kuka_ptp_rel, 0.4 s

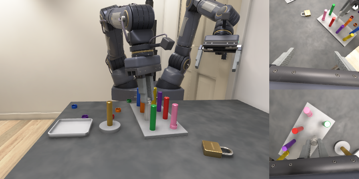R joints -16 55 1 49 -14 75 151, 637 -56 82, 8 14 -99, 74 -67 -3, 19. L joints -48 17 -57 101 26 44 120, 519 195 166, 47 -33 -82, -58 -82 0, 110. Torso joints 351. Camera 1083 -102 226, -97 2 -26, 1 100 2

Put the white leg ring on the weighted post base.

R: PTP_REL {A1 0.93, A2 1.82, A3 -0.78, A4 3.88, A5 -0.05, A6 -5.82, A7 -0.02}
R: GRIP(13.5)
